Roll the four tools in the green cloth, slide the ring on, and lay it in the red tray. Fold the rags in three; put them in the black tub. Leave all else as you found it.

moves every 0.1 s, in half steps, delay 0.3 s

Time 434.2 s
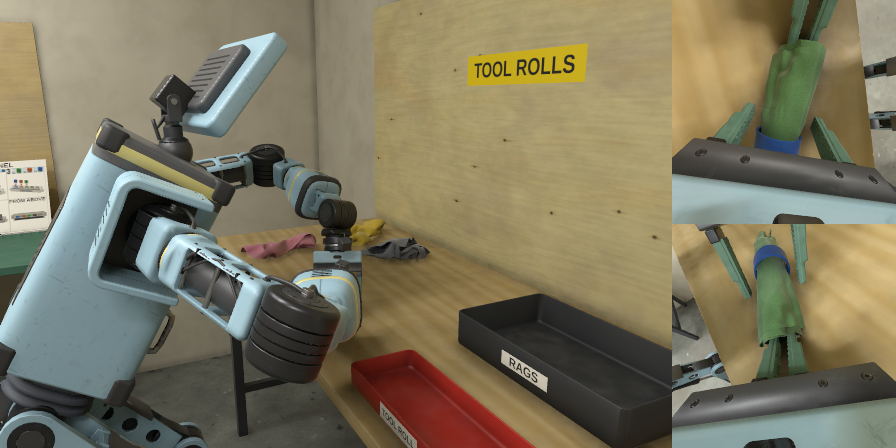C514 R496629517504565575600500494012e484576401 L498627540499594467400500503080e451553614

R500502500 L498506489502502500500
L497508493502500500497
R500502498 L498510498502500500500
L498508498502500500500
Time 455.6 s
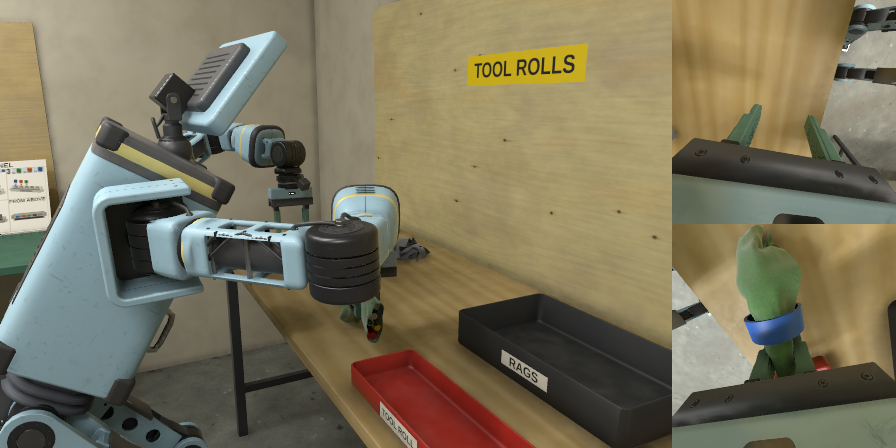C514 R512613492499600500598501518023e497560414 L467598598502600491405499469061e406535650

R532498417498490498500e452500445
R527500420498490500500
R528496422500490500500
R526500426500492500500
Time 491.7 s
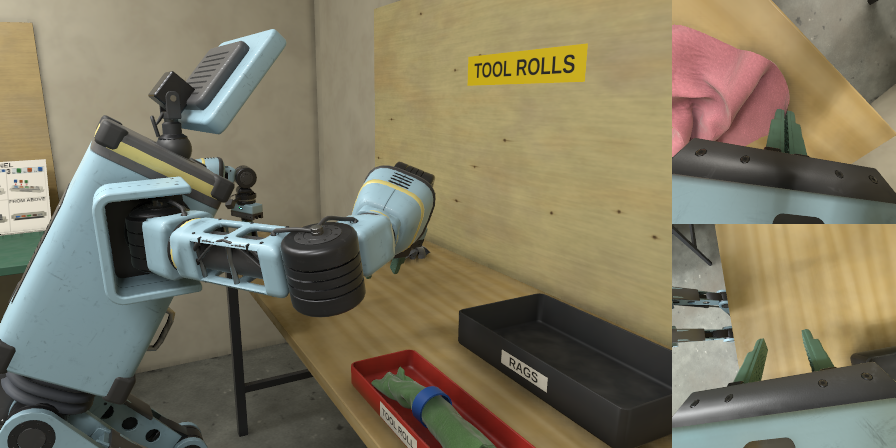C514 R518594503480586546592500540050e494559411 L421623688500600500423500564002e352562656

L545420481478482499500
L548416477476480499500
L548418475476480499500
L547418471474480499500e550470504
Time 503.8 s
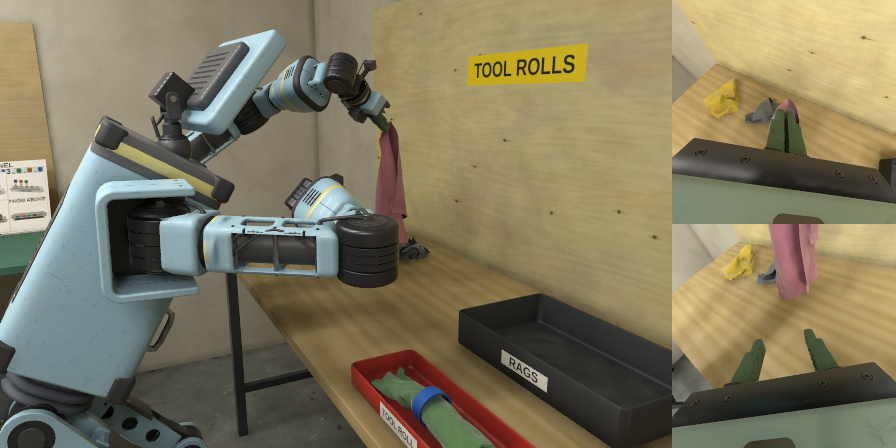C514 R500590561535557574591500458056e510564450 L529528601550560562568517429002e440516606

R499500506502514500500 L500500500500496500500
R500498502502514498500 L500500500500496500500
hold
R500500500500502500500
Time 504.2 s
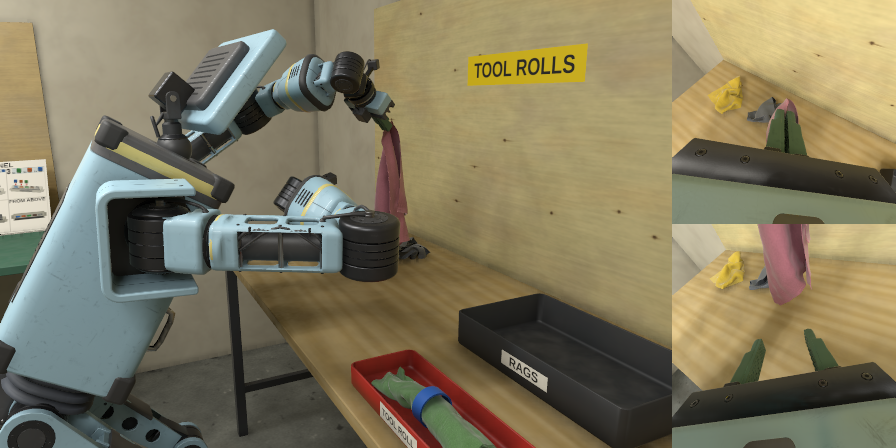C514 R499590563543556570585500447056e510565457 L530528601546561565572517433002e442516603

hold
hold
hold
hold
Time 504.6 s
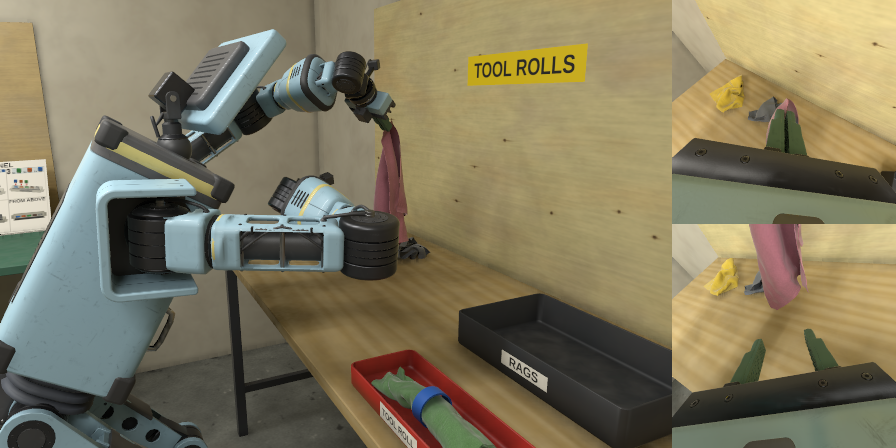C514 R499590563547556568582500443056e511566458 L530528601545561566573517434002e442516603

hold
hold
hold
hold
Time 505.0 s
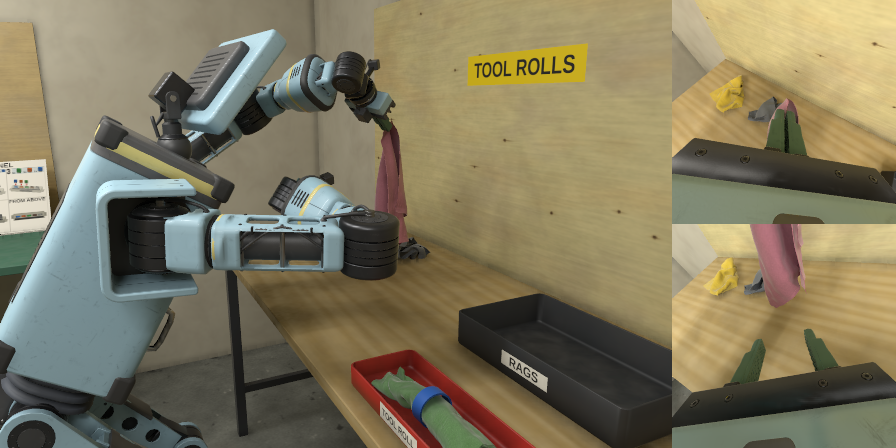C514 R499590563547556568582500443056e511566458 L530528601545561566573517434002e442516603

hold
hold
hold
hold
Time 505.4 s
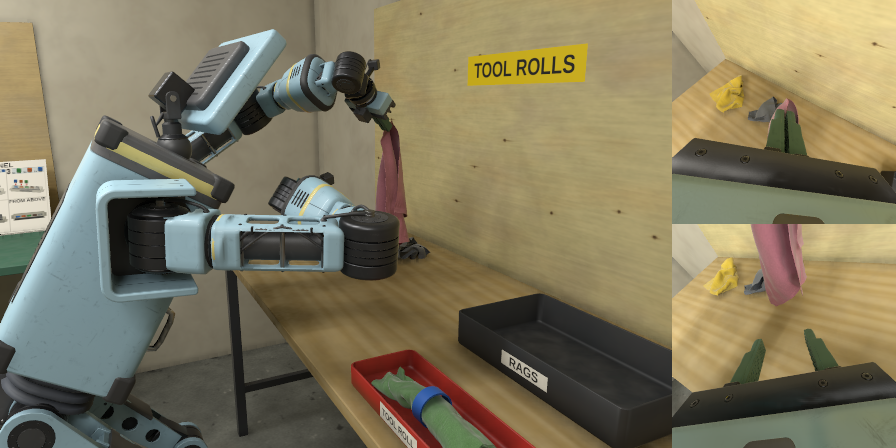C514 R499590563547556568582500443056e511566458 L530528601545561566573517434002e442516603

hold
hold
hold
hold
hold
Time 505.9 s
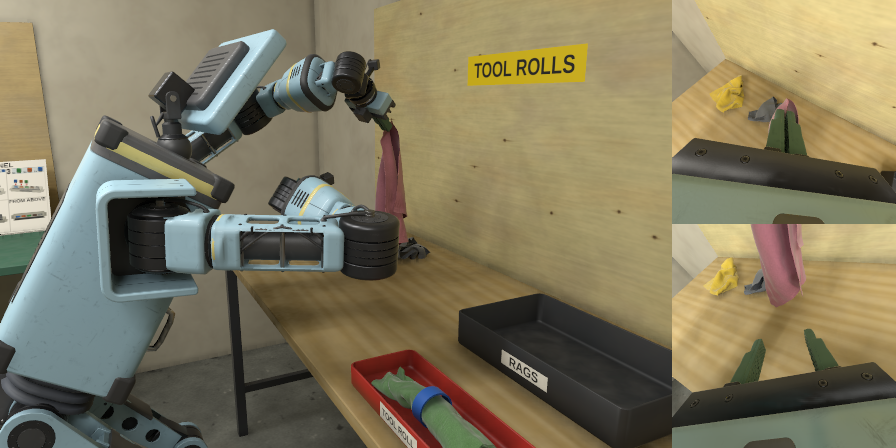C514 R499590563547556568582500443056e511566458 L530528601545561566573517434002e442516603

hold
hold
hold
hold
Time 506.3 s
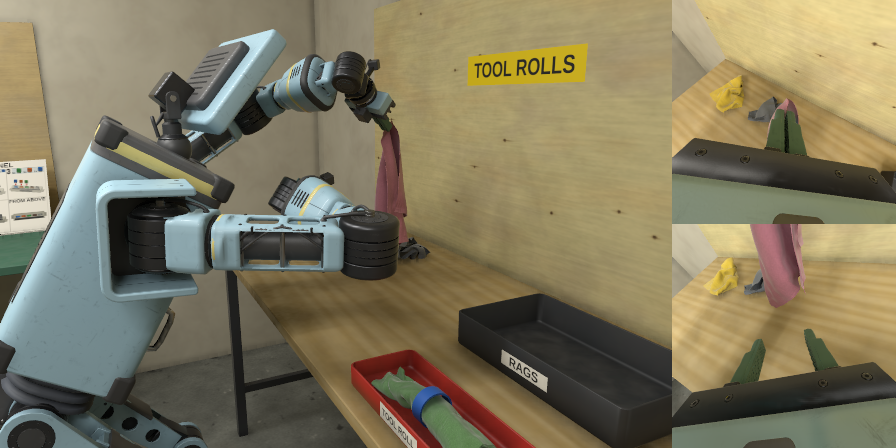C514 R499590563547556568582500443056e511566458 L530528601545561566573517434002e442516603

hold
hold
hold
hold
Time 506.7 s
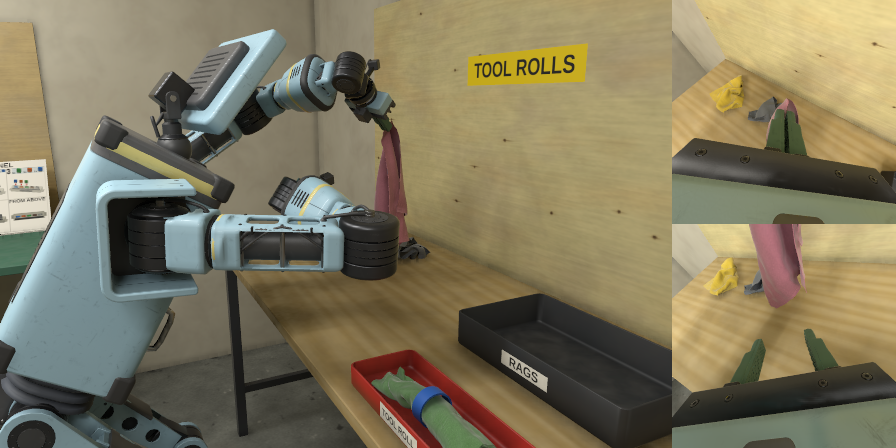C514 R499590563547556568582500443056e511566458 L530528601545561566573517434002e442516603

R505502503500500500497
R513504507502500498500
R524506513505502497500
R533506517505502497496
R541508521505502497500e500504498
R546508524505502495497
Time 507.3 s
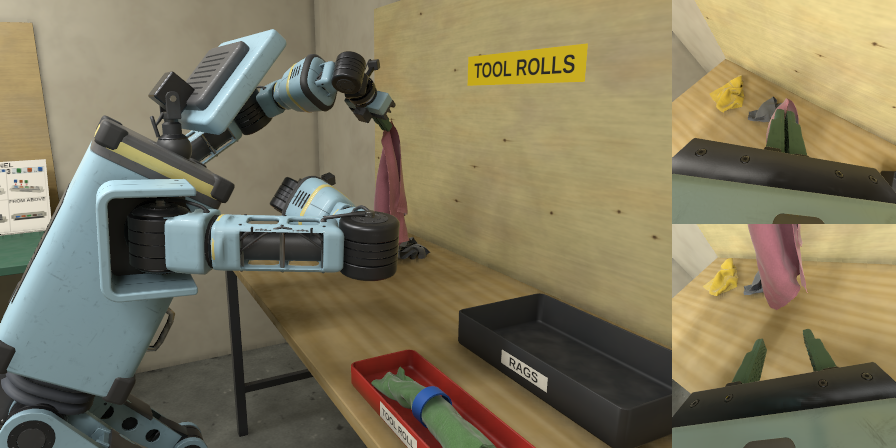C514 R502591565548554569582500443053e510567458 L530528601545561566573517434002e442516603

R550508527507502495500
R552510527507500495500
R552512525505500495500
R548510524505502495495e498510508
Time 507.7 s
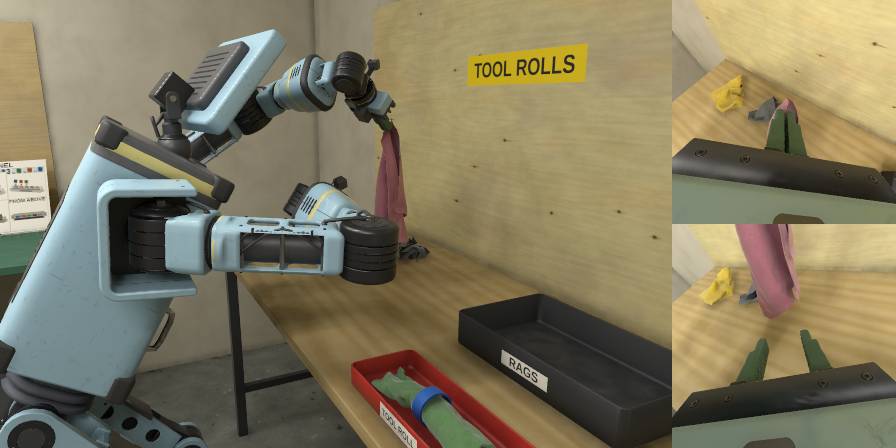C514 R510592569550551570581500442046e510569459 L530528601545561566573517434002e442516603

R542508523507502497500e498508508
R535506519507502497500e498510508
R526506514e499510506
R517502508503500496500e499506504
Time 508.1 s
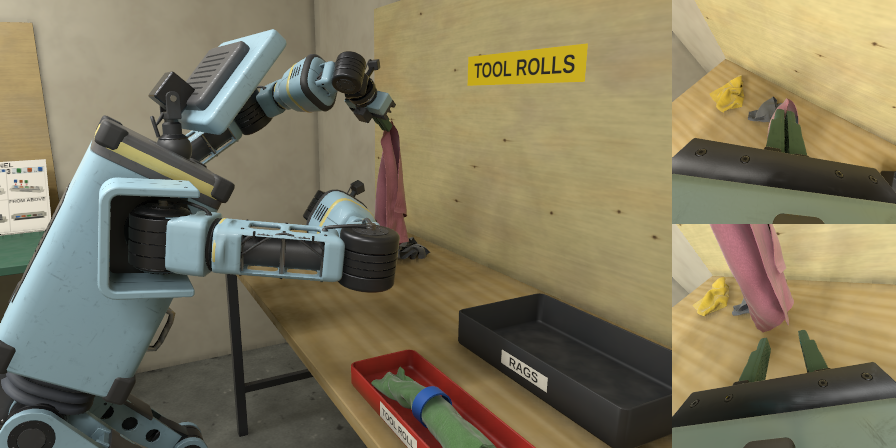C514 R523594575553545572581500441041e510572460 L530528601545560566573517434002e442516603

R510500502e500502500
R502502500502500500497
hold
R500500500500500500500
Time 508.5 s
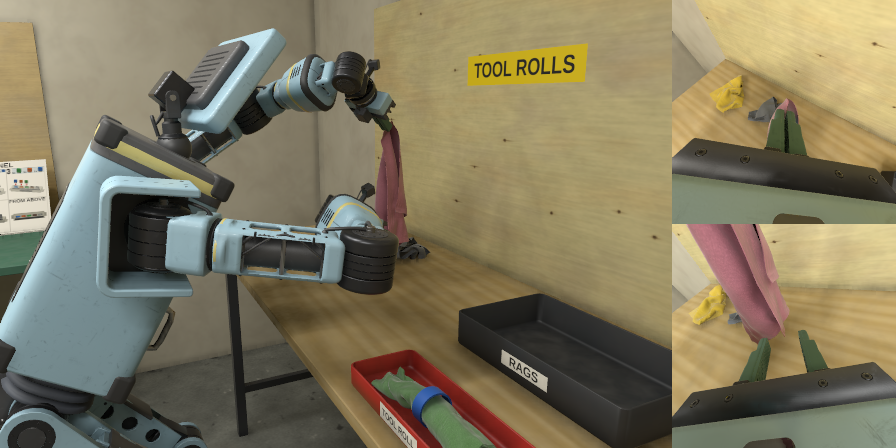C514 R527595577554543573580500440041e510573461 L530528601545561566573517434002e442516603

hold
hold
R505504507500500500496
R511510517500500500492
R516514522
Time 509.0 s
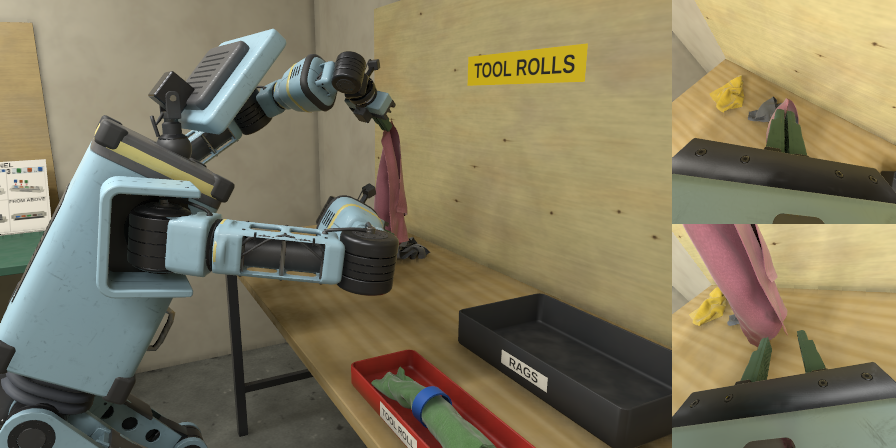C514 R527595577554542573580500440038e510573461 L530528601545561566573517434002e442516603

R517514526
R517514524
R516512522
R515510517
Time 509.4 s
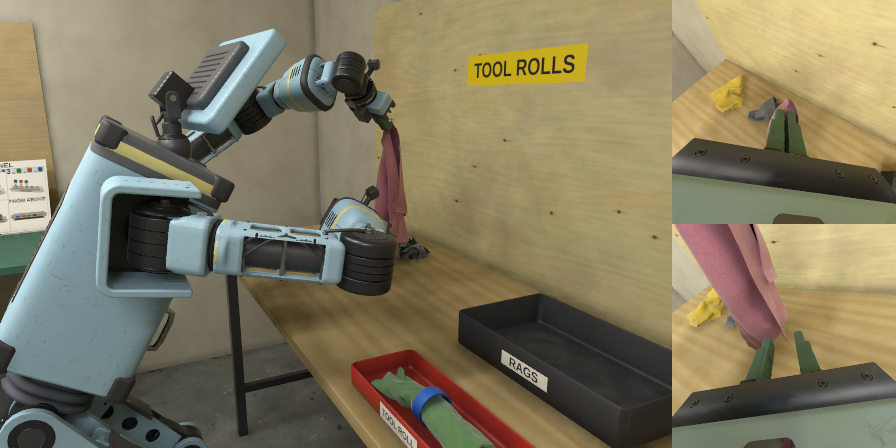C514 R530598582554542573580500440030e509575465 L530528601545561566573517434002e442516603

R513510517
R509508514
R506506511500500500490
hold
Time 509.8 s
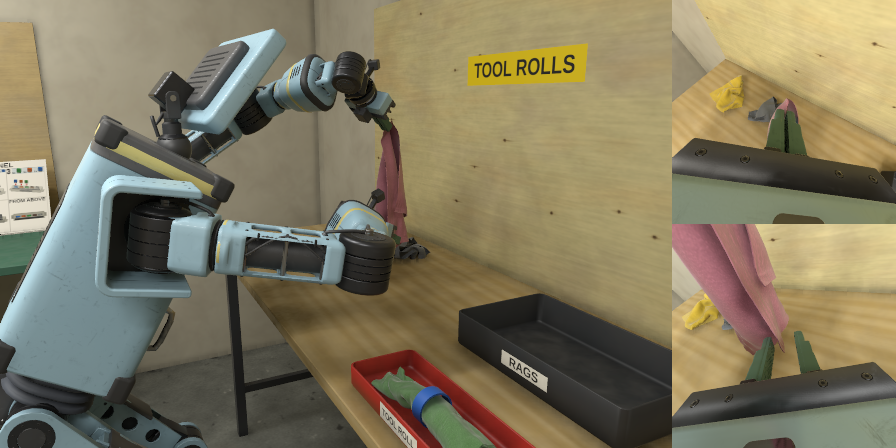C514 R533600586554542573580500440030e509576469 L530528601545560566573517434002e442516603

R499502504500500500483
hold
R498500502e501492504
R500500502500500500490
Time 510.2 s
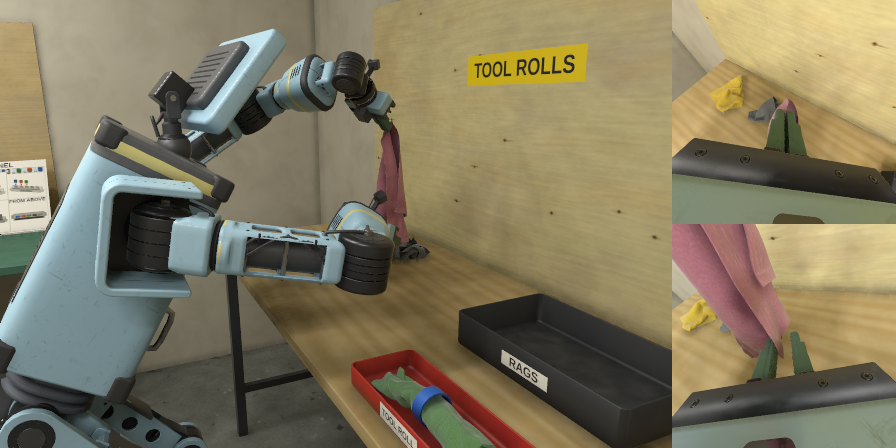C514 R534601588554542573580500440010e509577470 L530528601545560566573517434002e442516603

hold
R500500500
hold
hold
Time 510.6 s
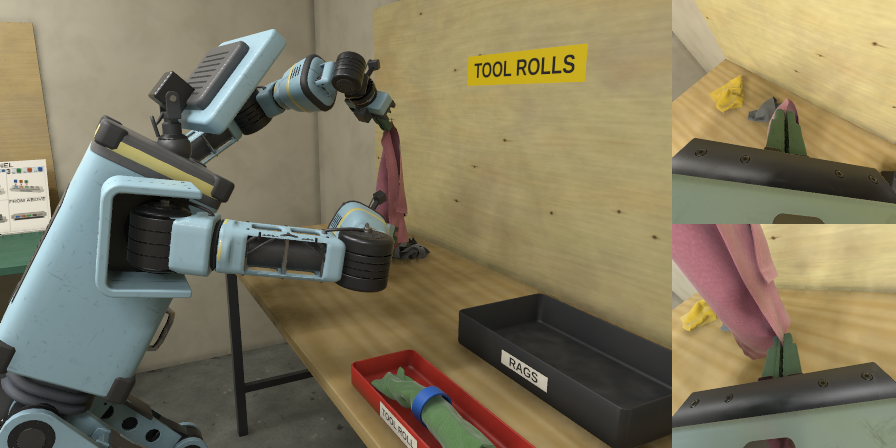C514 R534601588554542573580500440002e509576471 L530528601545561566573517434002e442516603

hold
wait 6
R491498496499502504500 L500502502
R479498492496502509500 L501506504498502500500
R466496487495502513500 L501510506
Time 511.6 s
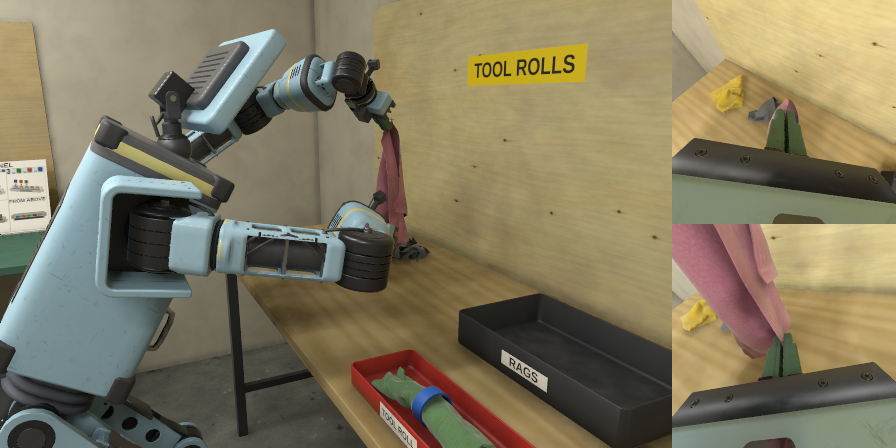C514 R534601588554542573580500440002e509576471 L530528601545561566573517434002e442516603

R457492481495502515500 L500514508498504500500
R445490478496502520500 L500518510496504499500
R439490477496502522500e504482493 L500520512496504501500
R439488477493502523500 L500520512496506501500
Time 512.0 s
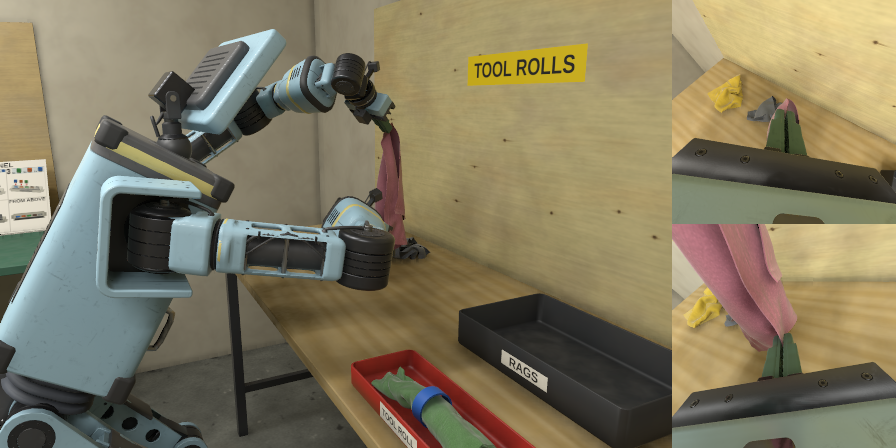C514 R527600585551549571579506439002e509574469 L530530602546561564572516433002e442517605

R441486482493502525500 L500520512496506499500
R441484488495502525500 L499522516494506499500
R440482494494502527500 L499524516494508501500
R435476497493502531500e500476520 L498526518494510501500
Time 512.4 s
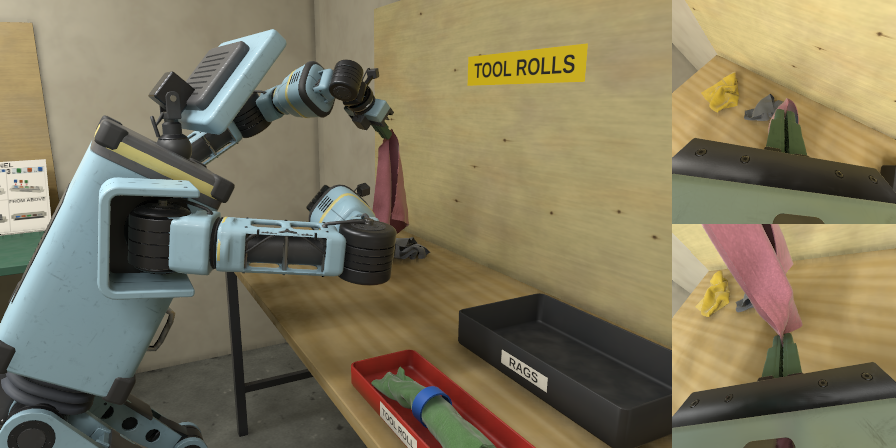C514 R512597580541561567576518437002e510571469 L530535605549563560569514429002e440519611

R430470502493502533500 L496528520492512500500e482512539
R429466508493502535500 L496530522492512500500
R432462512495504536500 L495530523492512498500
R436464513495504534500 L497534524492512500500
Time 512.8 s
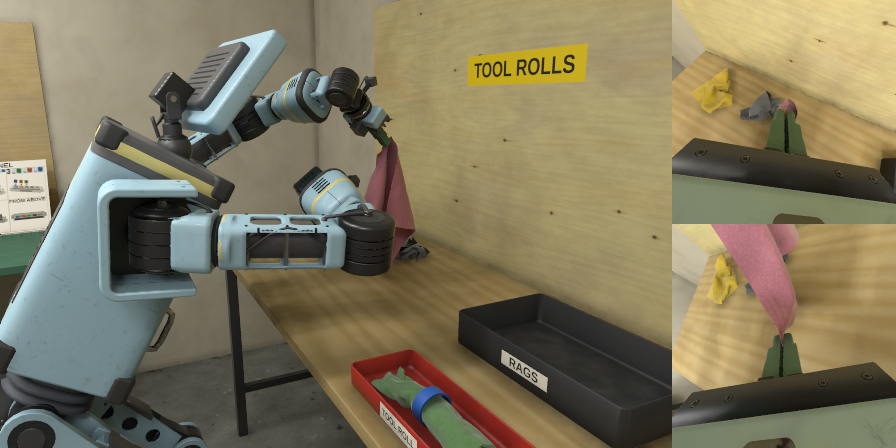C514 R500593580529571564570530435002e510566473 L530540608553566553564511424002e437523619

R439462516497502532500 L497530524490512500500
R443460519499500533500 L496528522490512500500
R447458520500500531500 L496526522490512500500
R450456522500502529500 L495528523489512502500
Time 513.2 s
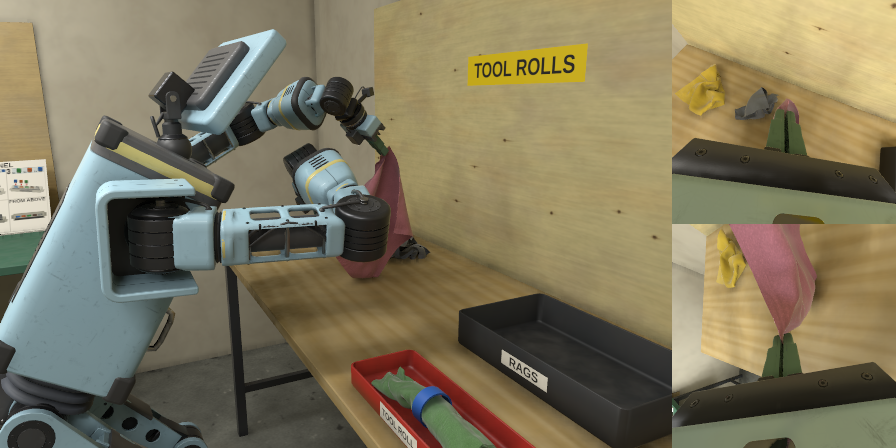C514 R485584583512578561558544432002e508563481 L529547614557569544557506418002e433527627

R450454524502502529500 L495528525489512502500
R452454525504502529500 L493526525488512500500
R456456524505502526500 L493524523488510500500
R463460523504502521500 L494522521491510502500e479514522
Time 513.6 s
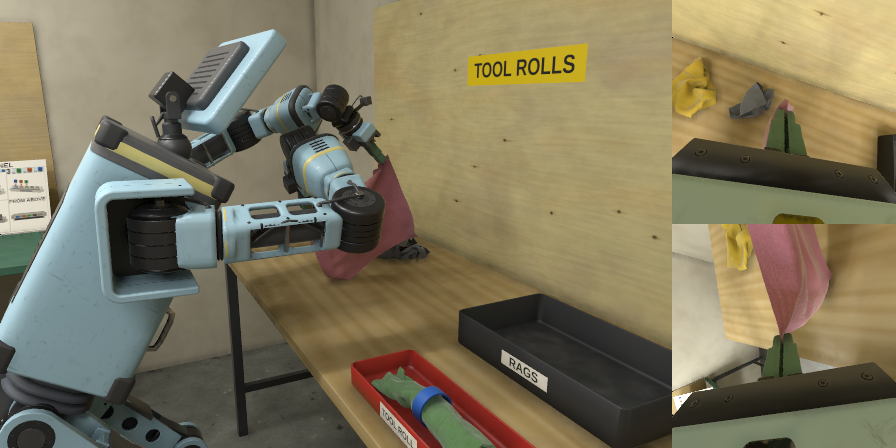C514 R474575587495579561547556432002e506562488 L528553619560573533549500413002e429532635

R467468520505502517500 L494518519494508501500e484510517
R474474519505504513500 L494514517494506501500e485510515
R478478518506504509500 L495516515494504501500
R480480516505502507500 L497512514496504499500
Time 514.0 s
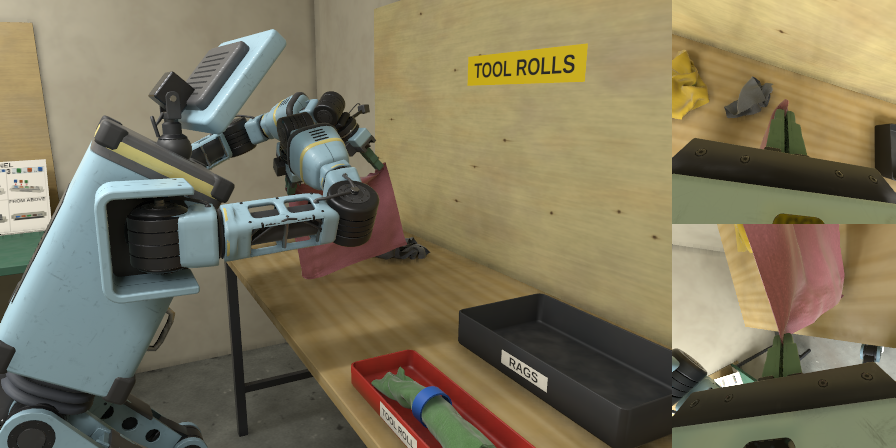C514 R466566592483575564535565433002e503560494 L527557623562575524543494410002e425536640

R483484515505504507500 L497510514496504499500
R487490512e497492505 L496508509
R492492507504502503500 L497506505498502500500
R495496503
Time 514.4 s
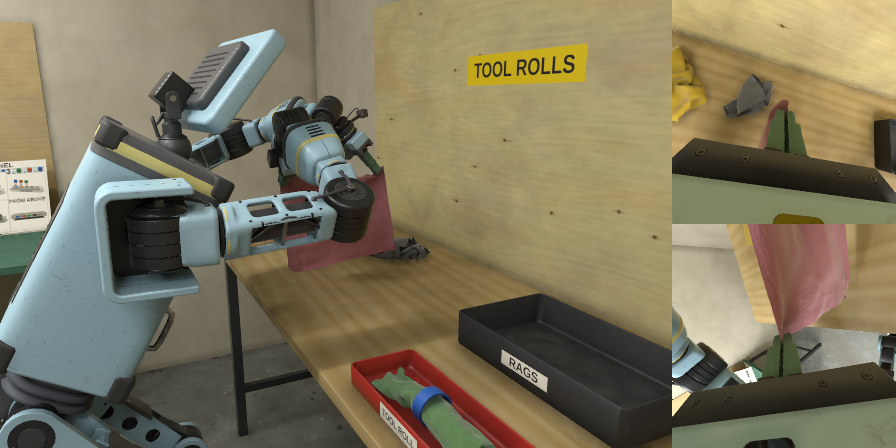C514 R461562596480572567529570434002e502560498 L526560627562576519540490409002e422539643

hold
L502500502
hold
hold
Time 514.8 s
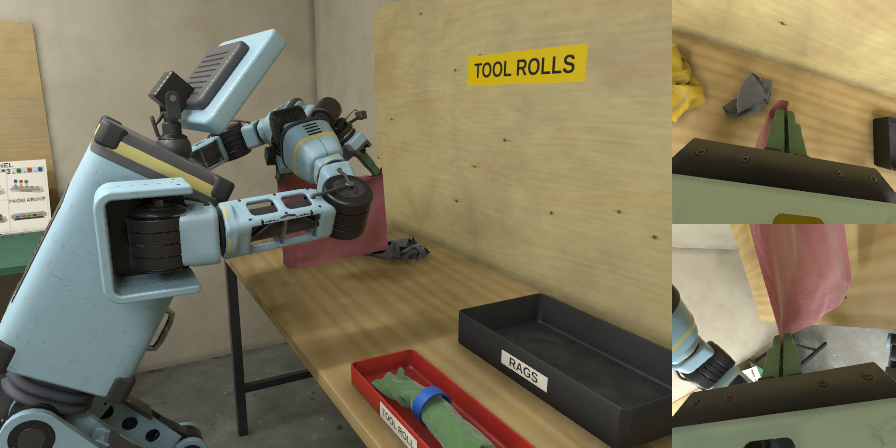C514 R460561597480570568528571435002e501559498 L525561627563576518539489408002e421539643

hold
hold
hold
hold
